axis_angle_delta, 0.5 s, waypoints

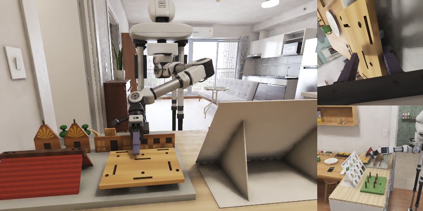R 847 -159 68, 76 1 -65, -65 0 -76, 49. Base. Camera 1323 -125 344, -97 8 -23, 9 100 -1

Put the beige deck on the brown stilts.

position: 0.0 0.0 0.0; gripper: 0.0
